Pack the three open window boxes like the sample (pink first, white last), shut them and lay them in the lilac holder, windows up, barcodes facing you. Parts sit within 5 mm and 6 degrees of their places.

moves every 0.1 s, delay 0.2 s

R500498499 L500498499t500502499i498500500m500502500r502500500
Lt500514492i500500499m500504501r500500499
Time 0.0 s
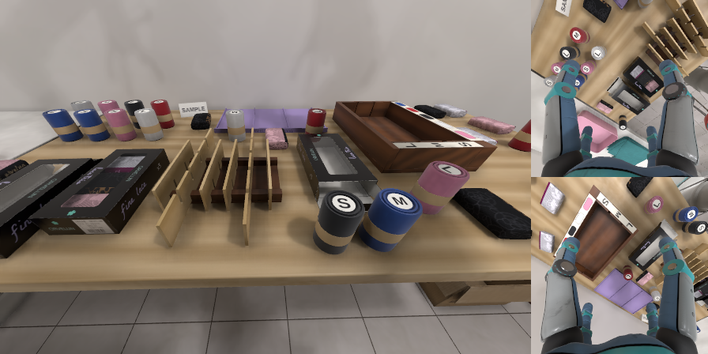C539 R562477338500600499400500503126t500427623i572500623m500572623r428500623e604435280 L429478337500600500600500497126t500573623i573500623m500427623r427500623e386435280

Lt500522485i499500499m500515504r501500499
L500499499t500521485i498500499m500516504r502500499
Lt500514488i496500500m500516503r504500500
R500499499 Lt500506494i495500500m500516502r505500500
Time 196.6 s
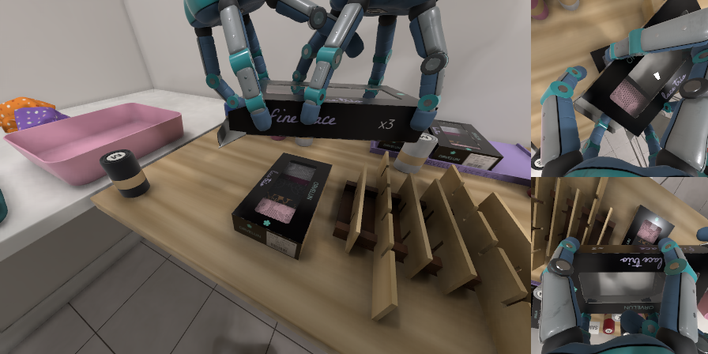C539 R522514300495600498431498572126t500427622i571500623m500573622r427500622e595445287 L499513302532595499595468497106t500598605i563500623m500478623r437500623e410454297

Ri478499505m499476506r518499505
Ri478499505m499476506r518499505 L495498499
Ri478499505m499476506r518499505 L487496499
Ri478499505m499476506r518499505 L481492499501500501500
Ri478499505m499476506r518499505 L477489499
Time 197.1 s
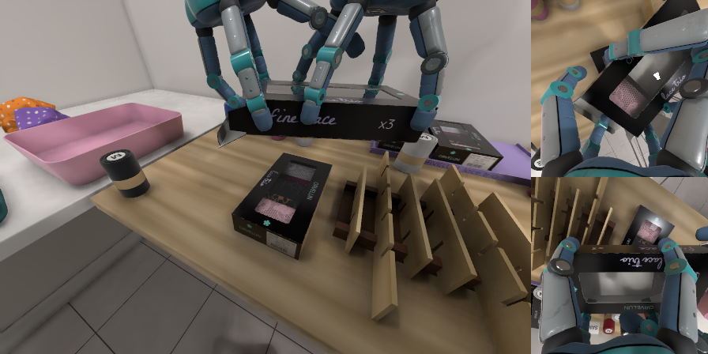C539 R522514300495600498431498572126t500427622i571500623m500573622r427500622e595445287 L499513302532595499595468497106t500598605i563500623m500478623r437500623e409454297

Ri478499505m499476506r518499505 L475486499500500502500
Ri478499505m499476506r518499505 L474483499500500503500
Ri478499505m499476506r518499505 L477481500500500503500
Ri478499505m498476506r518499505 L482484499500500503500
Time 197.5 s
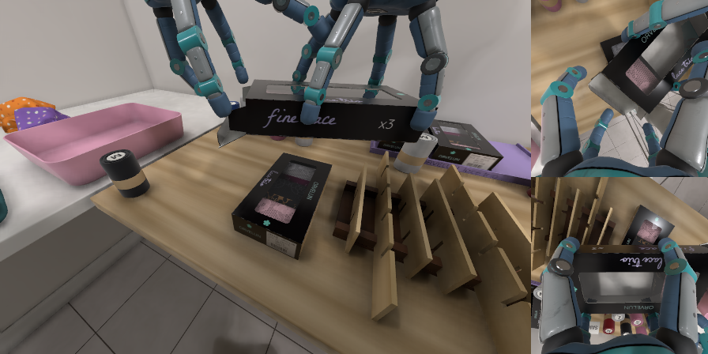C539 R522514300495600498431498572126t500427622i571500623m500573622r427500622e595445287 L490510302531595500595469496106t500598605i563500623m500478623r437500623e401452293

Ri478499505m498476506r518499505 L489490499
Ri478499505m498476506r518499505 L495495500500500501500
Ri478499505m498476506r518499505
Ri478499505m498476506r518499505
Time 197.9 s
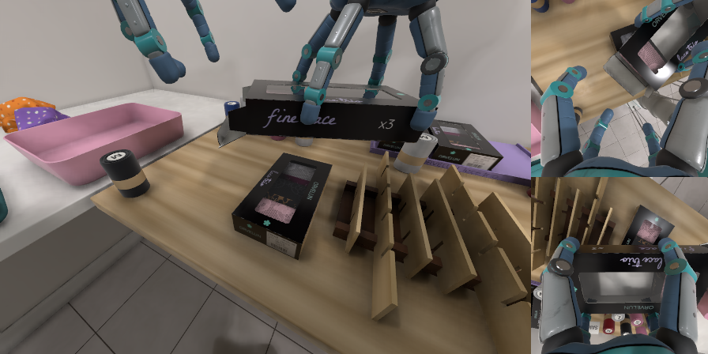C539 R522514300495600498431498572126t500427622i571500623m500573622r427500622e595445287 L481503302527596500596473497106t500598605i563500623m500478623r437500623e395448290

Ri478499505m498476506r518499505
Ri478499505m498476506r517499505 B499500499
Ri478499505m498476506r517499505 B499500494
Ri478499505m498476506r517499505 B498500487
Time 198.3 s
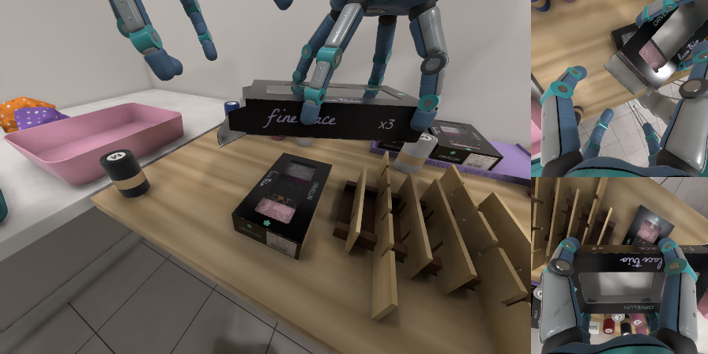C539 R522514300495600498431498572126t500427622i571500623m500573622r427500622e595445287 L480503302527596500596473497106t500598605i563500623m500478623r437500623e395448290

Ri478499505m498476506r518499505 B497500479
Ri478499505m498476506r518499505 B496499472
Rt499514504i478499505m498476506r517499505 L501498498 B495498466
Rt499514504i478499505m498476506r517499505 L501499499 B494497461
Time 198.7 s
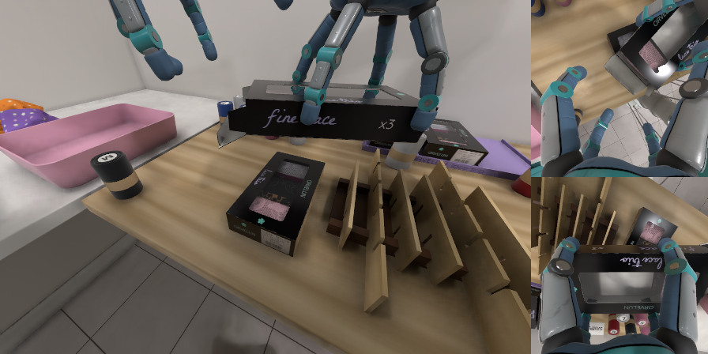C539 R522514300495600498431498572126t500427622i571500623m500573622r427500622e594445288 L480503302527596500596473497106t500598605i563500623m500478623r437500623e394448289

Rt499514504i478499505m498476506r517499505 B493496454
Rt499514504i478499505m498476506r517499505 B493495447
R501498499t499514504i478499505m498476506r517499505 B492493440
Rt499514504i478499505m498476506r517499505 L501499500 B490492435
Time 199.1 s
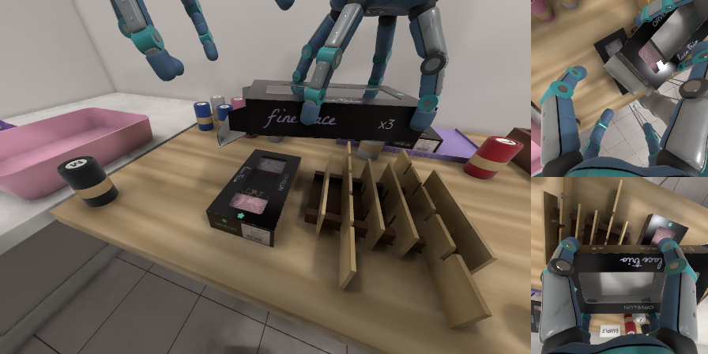C539 R522514300495600498431498572126t500427622i571500623m500573622r427500622e594445290 L481503302527596500596473497106t500598605i563500623m500478623r437500623e394448289

Rt499514504i478499505m498476506r517499505 B489490428
R500499499t499514504i478499505m498476506r517499505 B489488421
Rt499514504i478499505m498476506r517499505 L501499501 B488486416
Rt499514504i478499505m498476506r517499505 L501499501500501500500 B486484411
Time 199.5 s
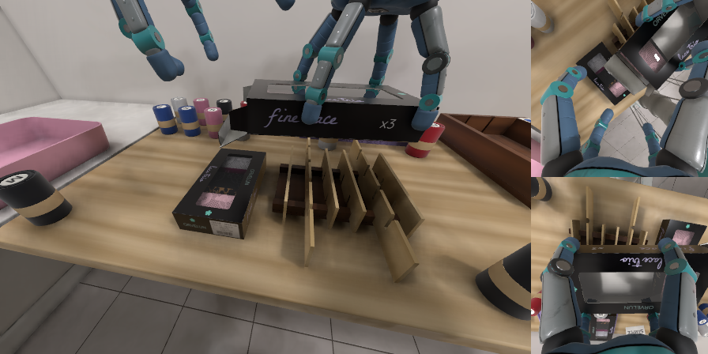C538 R523513300495600498431498572126t500427622i571500623m500573622r427500622e594445290 L481503302527596500596473496106t500598605i563500623m500478623r437500623e394448288

R500498499500501500500t499514504i478499505m498476506r517499505 B486482406
Rt499514504i478499505m498476506r517499505 B486479400
Rt499514504i478499505m498476506r517499505 B486477396
Rt499514504i478499505m497476506r517499505 B486475391
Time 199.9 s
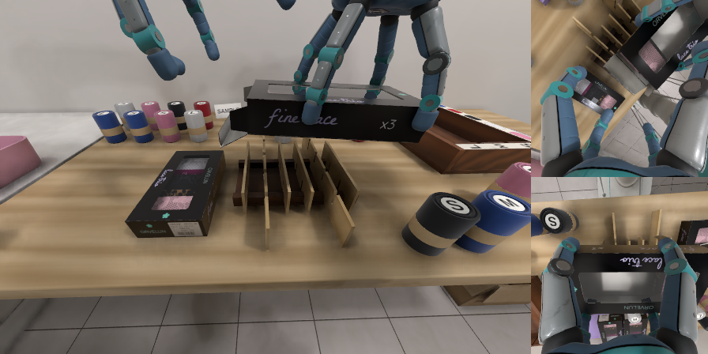C538 R523513300495600498432498573126t500427622i571500623m500573622r427500622e593445291 L481503302527596500596473496106t500598605i563500623m500478623r437500623e394448288

R500499499t499514504i478499505m497476506r517499505 L500499499 B487472389
R501499500t499514504i478499505m497476506r517499505 B488470389
Rt499514504i478499505m497476506r517499505 B490467389
Rt499514504i478499505m497476506r517499505 B492465390
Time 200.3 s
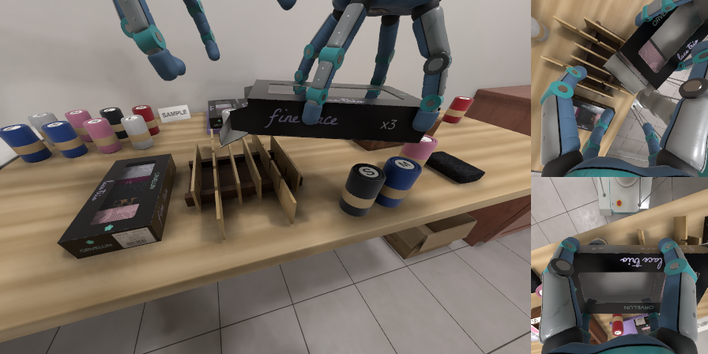C538 R523514300495600498432498573126t500428622i571500623m500573622r427500622e593445291 L481503302527596500596473496106t500598605i563500623m500478623r437500623e394448288

Rt499514504i478499505m497476506r517499505 B493463391
Rt499514504i478499505m497476506r517499505 B493461393
Rt499514504i478499505m497476506r517499505 B494458398
Rt499514504i478499505m497476506r517499505 L500499500 B494456405
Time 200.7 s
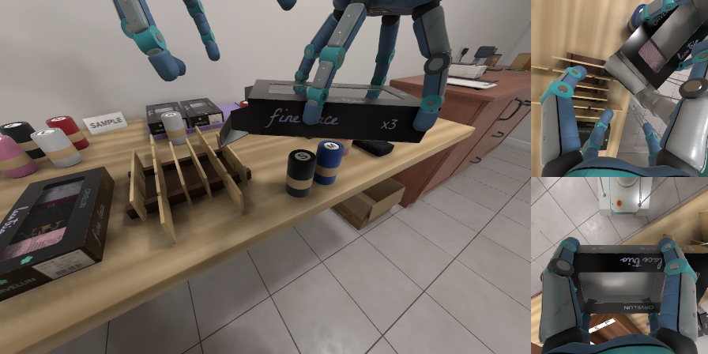C538 R523513300495600498432498573126t500428622i571500623m500573622r427500622e593445291 L481503302527596500596473496106t500598605i563500623m500478623r437500623e393448287

Rt499514504i478499505m497476506r517499505 B494453414
Rt499514504i478499505m497476506r517499505 B494450422
Rt499514504i478499505m497476506r517499505 B494449421
Rt499514504i478499505m497476506r517499505 B495446427
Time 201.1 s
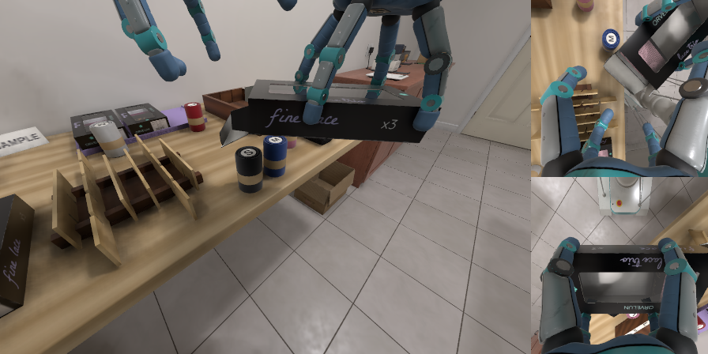C538 R523514300495600498432498573126t500428622i571500623m500573622r427500622e594445290 L481503302527596500596473496106t500598605i563500623m500478623r437500623e394448288

Rt499514504i478499505m497475506r517499505 B495445437
Rt499514504i478499505m497475506r517499505 B495442452
Rt499514504i478499505m497475506r517499505 L498498499500499500500 B495440460
Rt499514504i478499505m497475506r517499505 B495440454
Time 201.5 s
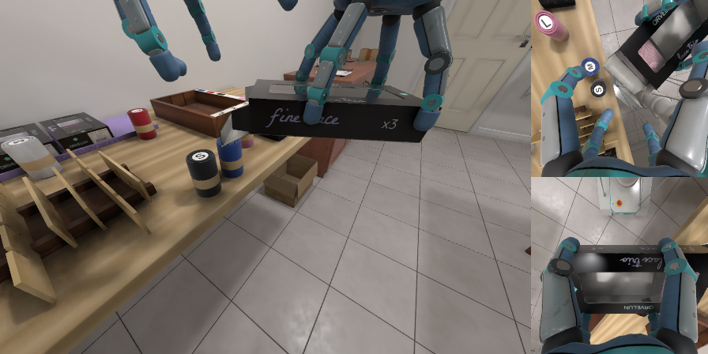C539 R523514300495600498432498573126t500428622i571500623m500573622r427500622e595445288 L481503302527596500596473496106t500598605i563500623m500478623r437500623e395448290

Rt499514504i478499505m497475506r517499505 B496438461
R501500502t499514504i478499505m497475506r517499505 B497436477
R498499501500499500500t499514504i478499505m497475506r517499505 B498435494
Rt499514504m497475506r517499505 L497499498 B498434503
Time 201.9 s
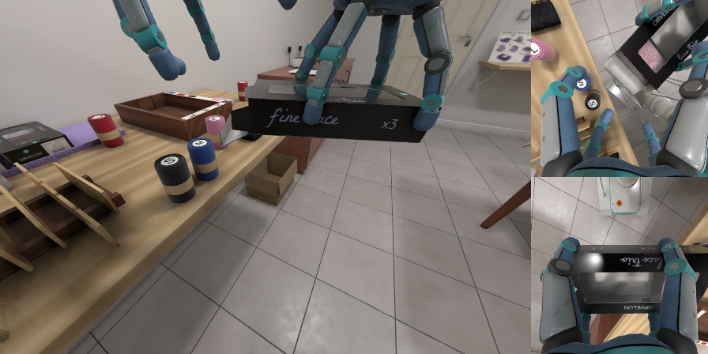C539 R523514300495600498432498573126t500428622i571500623m500573622r427500622e594445288 L481503302527596500596473496106t500598605i563500623m500478623r437500623e394448289

Rt499514504m497475506r517499505 B500434502
Rt499514504m497475506r517499505 B506434497
R501500501t499514504i479499505m496475506r517499505 B516434502
Rt499514504i479499505m496475506 B525434502
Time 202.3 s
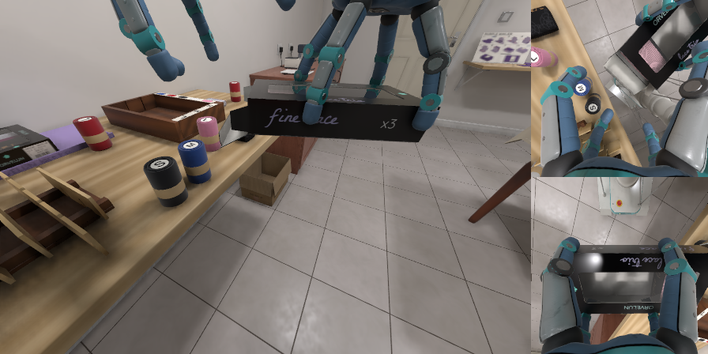C538 R523513300495600498431498572126t500428622i571500623m500573622r427500622e595445288 L481503302527596500596473496106t500598605i563500623m500478623r437500623e395448289

Rt499514504m496475506 B535434498
Rt499514504m496475506 B543434494
Rt499514504m496475506 B550434490
Rt499514504m496475506 B557434486
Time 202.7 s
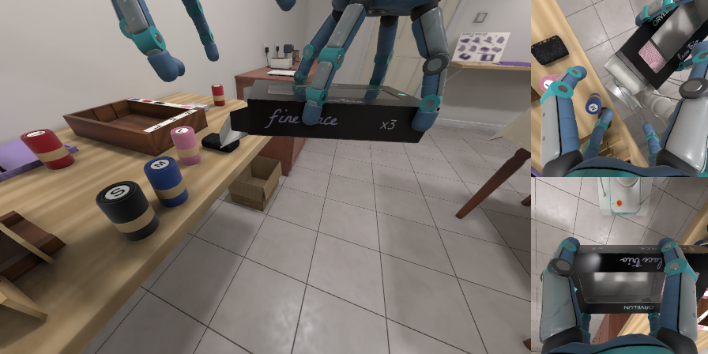C538 R523513300495600498431498572126t500428622i571500623m500573622r427500622e595445286 L481503302527596500596473496106t500598605i563500623m500478623r437500623e395448287

Rt499514504m496475506 L500499501 B562433483
Rt499514504m496475506 B566433481
Rt499514504m496475506 B567433481
Rt499514504m496475506 B567433482
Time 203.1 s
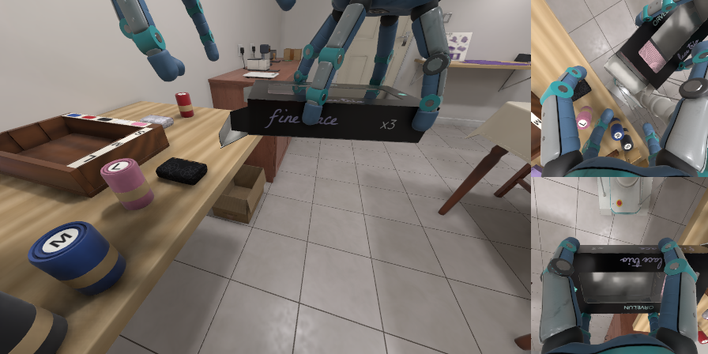C538 R523514300495600498431498572126t500428622i571500623m500573622r427500622e594445285 L481503302527596500596473496106t500598605i563500623m500478623r437500623e394448285

Rt499514504m496475506 B566432483
Rt499514504m496475506 B562432485
Rt499514504m496475506 B557431488
Rt499514504m496475506 B551431492
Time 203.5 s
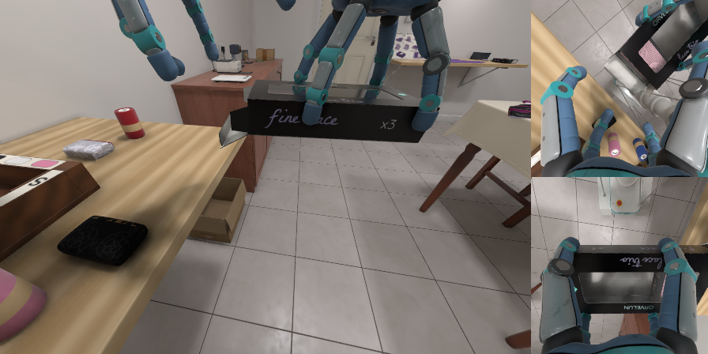C539 R523514300495600498431498572126t500428622i571500623m500573622r427500622e594445285 L481503302527596500596473496106t500598605i563500623m500478623r437500623e395448285

Rt499514504m496475506 B544430497
Rt499514504m496475506 B535430502
Rt499514504m496475506r518500505 B525429507
Rt499514504m496475506 B514428513
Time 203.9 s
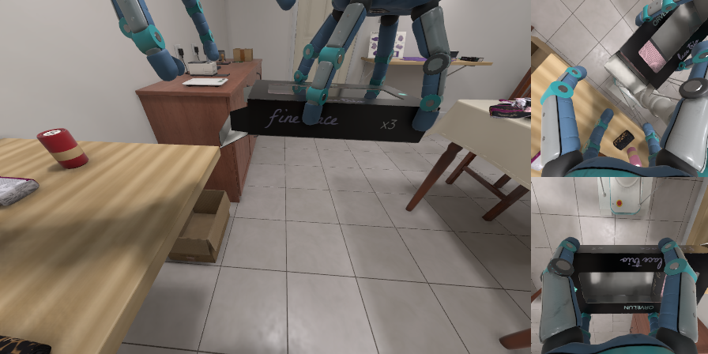C539 R523514300495600498431498572126t500428622i571500623m500573622r427500622e595445287 L481503302527596500596473496106t500598605i563500623m500478623r437500623e396448290

Rt499514504m496475506
Rt499514504m496475506 B499427527
Rt499514504m496475506 B496430516
Rt499514504m496475506 B496433498
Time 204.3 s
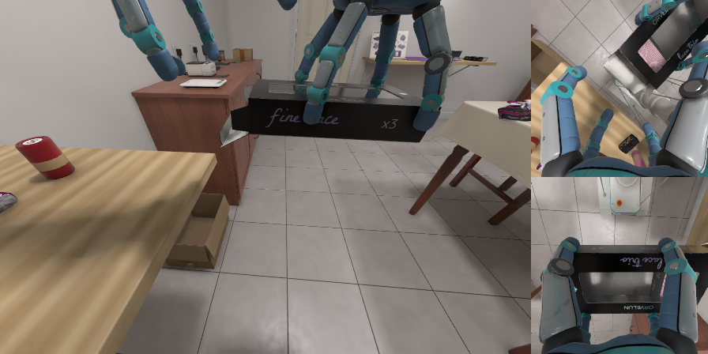C539 R523514300494600498431498572126t500428622i571500623m500573622r427500622e597445284 L481503302526596500596474496106t500598605i563500623m500478623r437500623e398448294

Rt499514504m496475506 B499433513
R501499500500500501500t499514504m496475506 B501432545
R496498499t499514504m496475506 L496499499 B501432573
Rt499514504m496475506 B499435578
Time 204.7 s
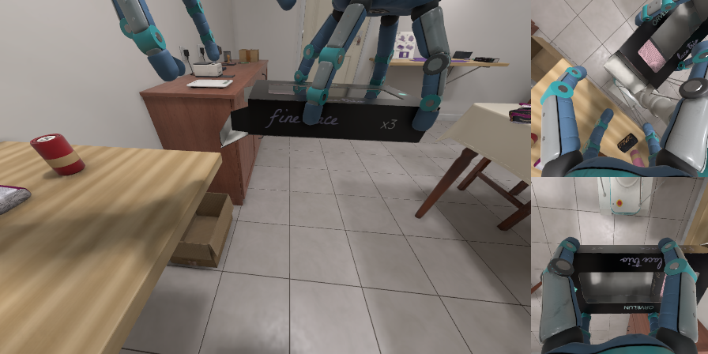C539 R523514300495600498431498572126t500428622i571500623m500573622r427500622e595445286 L481503302527596500596473496106t500598605i563500623m500478623r437500623e396448291

R499498499t499514504m496475506 L499498498 B496441552
Rt499514504m496475506 B497444548
Rt499514504m496475506 B499445568
R497499500t499515504m496475506 B500447588
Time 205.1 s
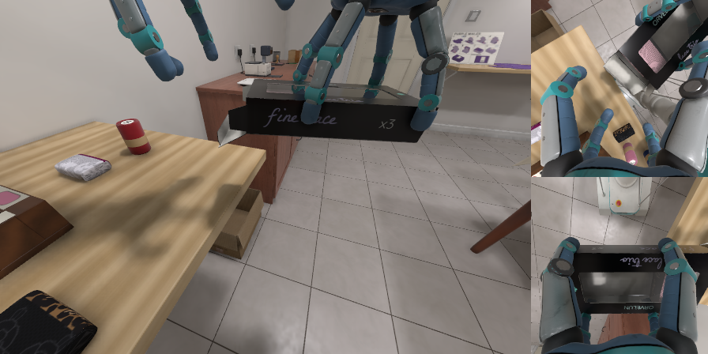C538 R523513300494600498431498572126t500428622i571500623m500573622r427500622e596445287 L481503302527596500596473496106t500598605i563500623m500478623r437500623e396448291

Rt499515504m496475506 B499450587
Rt499514504m496475506 L500499499 B498456570
Rt499514504m496475506 B500460564
Rt499514504m496475506 B502462573
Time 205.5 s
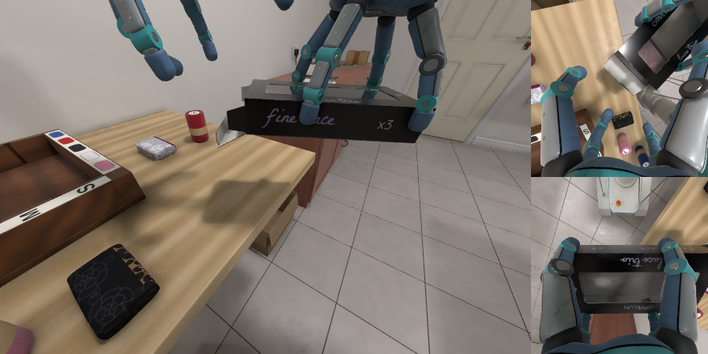C538 R522513300494600498431498572126t500428622i571500623m500573622r427500622e597445286 L481503302527596500596473496106t500598605i563500623m500478623r437500623e397448293

Rt499514504i480500505m496475506 B502463586
R498498499t499514504m496475506 B502466584
Rt499514504m496475506 L499498499 B502471563
Rt499514504m496475506 B502473556
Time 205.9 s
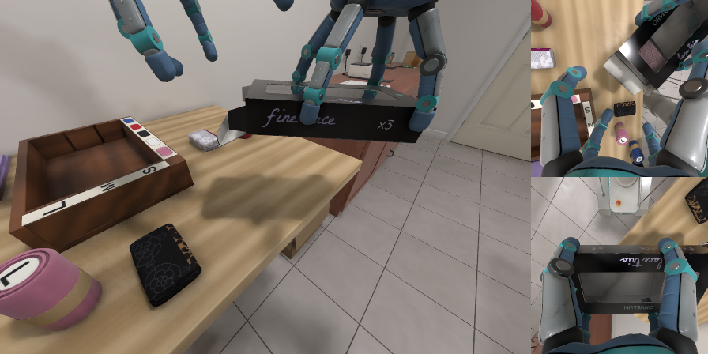C539 R522514300494600498431498572126t500428622i571500623m500573622r427500622e598445284 L480503302527596500596473497106t500598605i563500623m500478623r437500623e398448294

Rt499514504m496475506 B503475558
Rt499514504m495475506 B503477547
Rt499514504m495475506 B502479538
Rt499514504m495475506 B502480528
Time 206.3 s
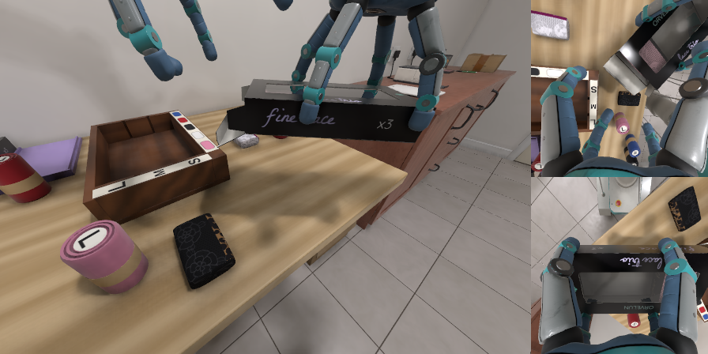C538 R522513300494600498431498572126t500428622i571500623m500573622r427500622e596445286 L480503302527596500596473496106t500598605i563500623m500478623r437500623e396448291

R500499499t499514504m495475506 B502482515
Rt499514504m495475506
R501498498t499514504m495475506 L501498498
Rt499514504m495475506
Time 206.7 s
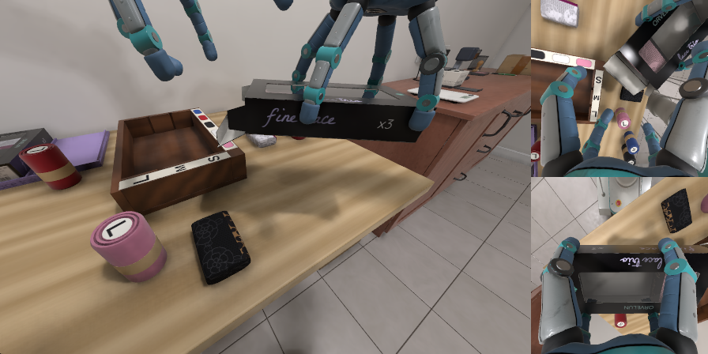C539 R522514300494600498431498572126t500428622i571500623m500573622r427500622e595445287 L480503302527596500596473496106t500598605i563500623m500478623r437500623e395448290

Rt499514504m495475506
Rt499514504m495475506
Rt499514504m495475506
Rt499514504m495475506
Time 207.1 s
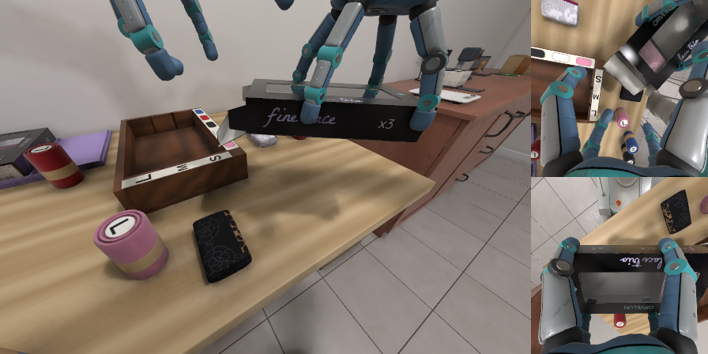C539 R522513300494600498431498572126t500428622i571500623m500573622r427500622e595445287 L481503302527596500596473496106t500598605i563500623m500478623r437500623e395448290

Rt499514504m495475506
Rt499514504m495475506
Rt499514504m495475506
R501498500t499514504m495475506 L500500498 B500500500
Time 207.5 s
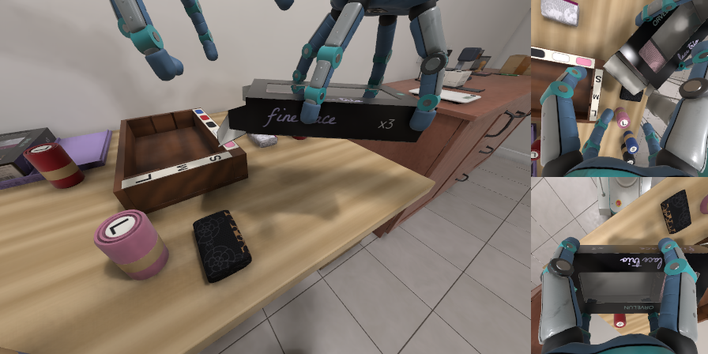C539 R522513300494600498431498572126t500428622i571500623m500573622r427500622e595445287 L481503302527596500596473496106t500598605i563500623m500478623r437500623e395448290

R506498506t499514504m495474506 L500505491501496501500
R513497513t498514504m495474506 L501511482501492501500
R518496521t498514504m495474506 L502519474501488502500
R521496525499500499500t498514504m495475506 L502526469501484503500
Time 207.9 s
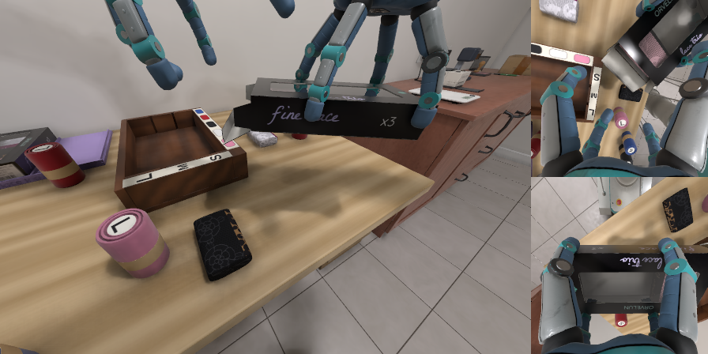C538 R524513302494600498431498572126t500428622i571500623m500573622r427500622e596445287 L481505300526597502597474500106t500598605i563500623m500478623r437500623e395448290

R518496521t498514504m495474506 L502528464502483503500
R514496515t498514504m495474506 L501528463502483502500
R507497508t498514504m495474506 L501528465502483502500
Rt498514504m495474506 L502528469502484502500
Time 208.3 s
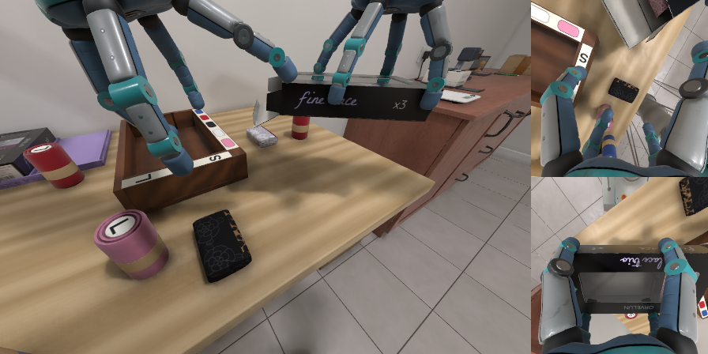C539 R532512312495600497431499572126t500428622i571500623m500573622r427500622e600447286 L481516286521597509595477521106t500598605i563500623m500478623r437500623e399450292

R500499499t498514504m495474506 L501526479501489502500
Rt498514504m495474506 L500521490500495501500
Rt498514504m495474506 L500512496
Rt498514504i481500505m495474506
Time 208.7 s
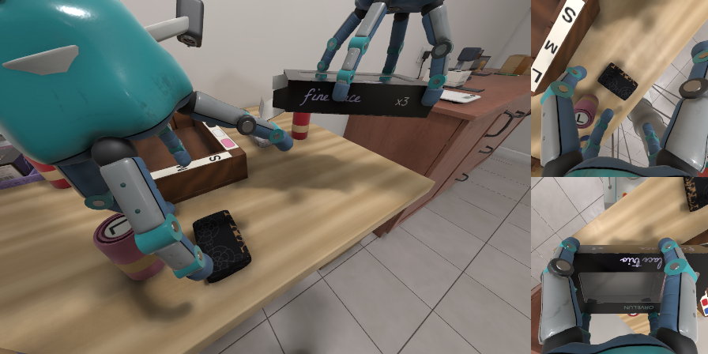C539 R533512313495600497431499572126t500428622i571500623m500573622r427500622e601447285 L482528276516598515590479538106t500598605i563500623m500478623r437500623e409457297

Rt498514504m495474506
Rt498514504m495474506r519500505
Rt498515504m495474506 L500499500500499500500
Rt498515504m495474506 L500500498500496500500
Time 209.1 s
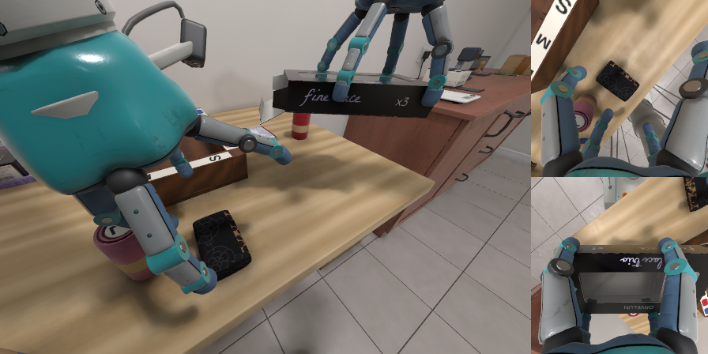C539 R533512313495600497431499572126t500428622i572500623m500573622r427500622e601447285 L482531275516598515590479539106t500598605i563500623m500478623r437500623e410460298

Rt498515504m495474506 L501503497500494500500
Rt498514504m495474506 L501511497500495500500
Rt498514504m495474506 L501518498500497500500e505513502
Rt498515504m495474506 L500522498
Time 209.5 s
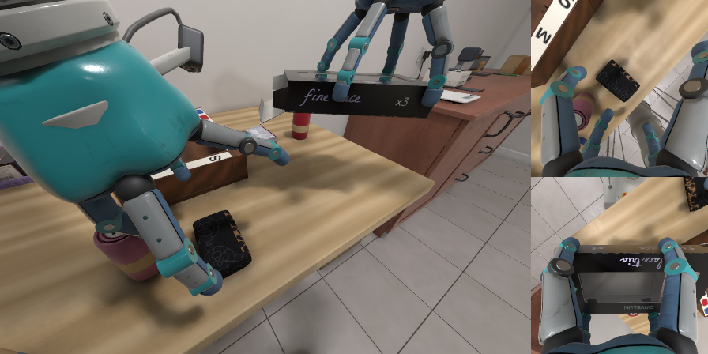C539 R533512313495600497431499572126t500428622i572500623m500573622r427500622e601447285 L482532275515598516587479544106t500598605i563500623m500478623r437500623e411462298

Rt498515504m495474506 L500522499
Rt498515504m495474506 L500520499
Rt498515504m495474506 L500518499
Rt498515504m495474506 L500516499
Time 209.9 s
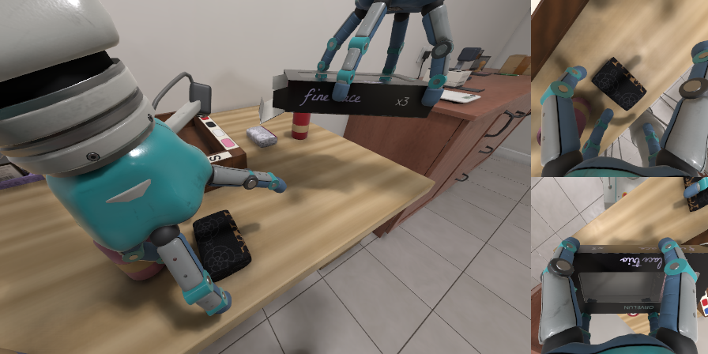C539 R533512313495600497431499572126t500428622i572500623m500573622r427500622e601447285 L482542274515598516586479546106t500598605i563500623m500478623r437500623e413469298

Rt498515504m495474506 L500512500
Rt498515504m495474506 L499506499
Rt498515504m495474506
Rt498515504m495474506
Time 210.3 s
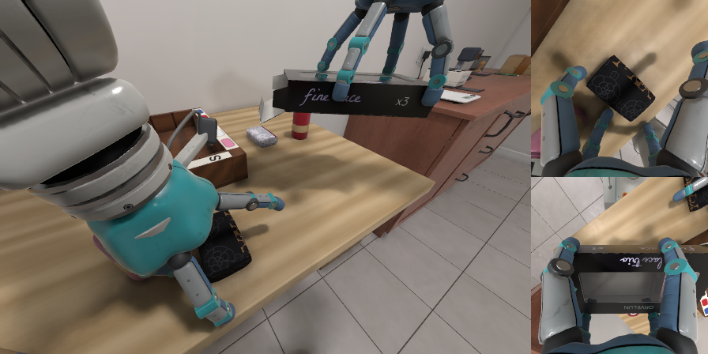C539 R533512313495600497431499572126t500428622i572500623m500573622r427500622e601447285 L482548274515598516587479546106t500598605i563500623m500478623r437500623e413475298

Rt498515504m495474506
Rt498515504m495474506 Li494500500r507500500
Rt498515504m495474506 Li492500501r513500502
Rt498515504m495474506 Li492500501r513500502
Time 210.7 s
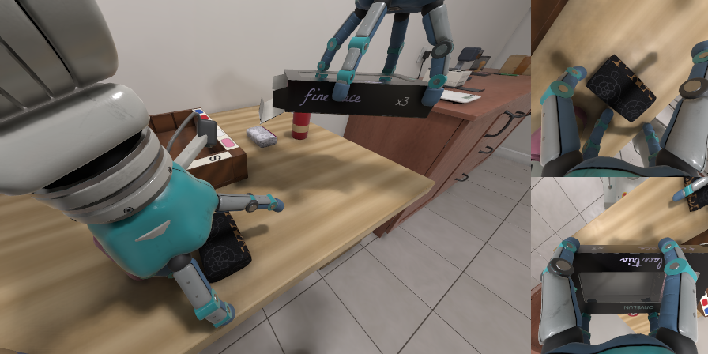C539 R533512313495600497431499572126t500428622i572500623m500573622r427500622e601447285 L482549274515598516587479546106t500598605i563500623m500478623r437500623e413475298

Rt498515504m495474506 Li493500500r513500501
Rt498515504m495474506 Li494500500r513500500
Rt498515504m495474506 Li495500499r513500500
Rt498515504m495474506 Li496500499r513500499
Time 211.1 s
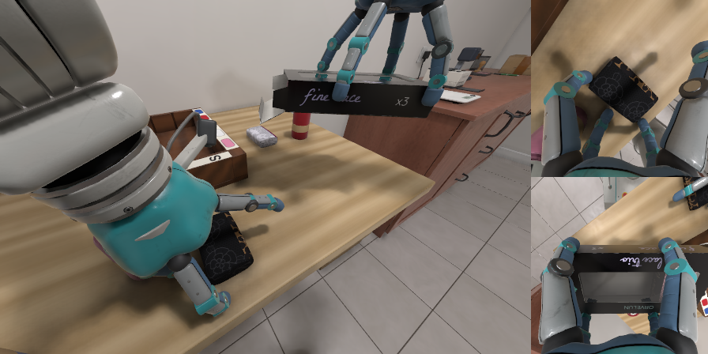C539 R533512313495600497431499572126t500428622i572500623m500573622r427500622e601447285 L482548274515598516586479546106t500598605i554500624m500478623r452500625e413475298

Rt498515504m495474506 Lr513500498
Rt498515504m495474506 Li495500499r513500498
Rt498515504m495474506 Li491500500r513500498
Rt498515504i481501505m495474506 Li487500500r513500497
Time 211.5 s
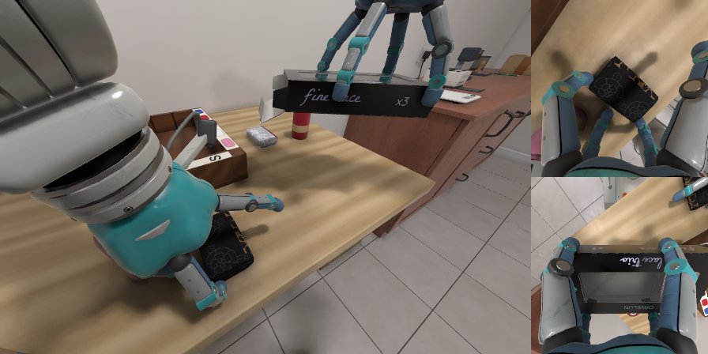C539 R533512313495600497431499572126t500428622i572500623m500573622r427500622e601447285 L482549274515598516586479546106t500598605i554500623m500478623r462500624e413475298

Rt498515504i481501505m495474506
Rt498515504i481501505m495474506
Rt498515504i481501505m495474506 L500497499
Rt498515504i481501505m495474506 L500488499
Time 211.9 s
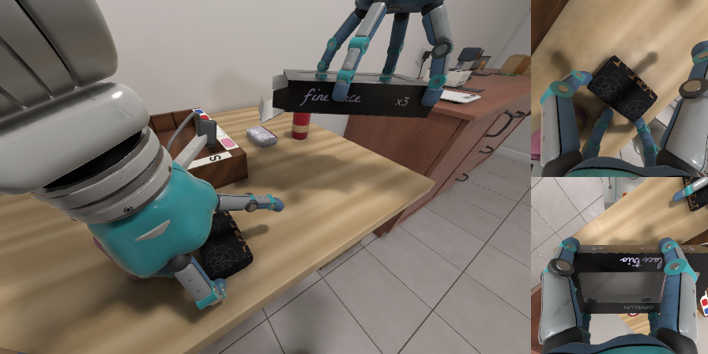C539 R533512313495600497431499572126t500428622i572500623m500573622r427500622e601447285 L482549274515598516586479546106t500598605i555500622m500478623r463500624e413475298

Rt498515504i481501505m495474506 L500476500e501481501
Rt498515504i481501505m495474506r518501505 L500462501e499468501
Rt498515504i481501505m495474506r518501505 L500453502500502500500e495462499
Rt498515504i481501505m495474506r518501505e500500500 L498450508500505501500e489458495
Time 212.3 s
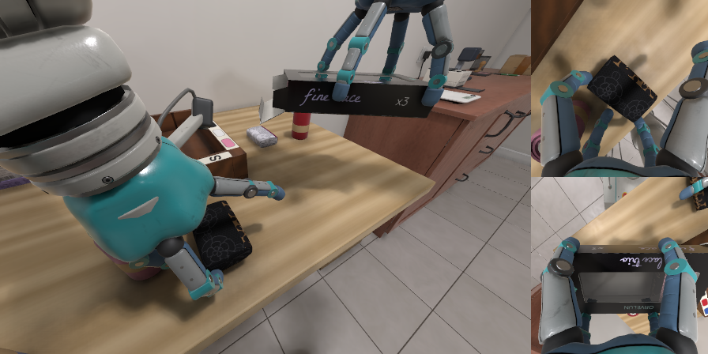C539 R533512313495600497431499572126t500428622i572500623m500573622r427500622e601447285 L482542274515598516586479546106t500598605i555500622m500478623r463500624e413471298

Rt498515504i481501505m495474506 L497452516500509501500e482458491
Rt498515504i481501505m495474506r518501505 L496455525500513501500e478464487
R499498499t498515504i481501505m495474506r518501505 L495460531500516501500
R492499497500501500500t498515504i481501505m495474506r518501505 L494466535499517502500
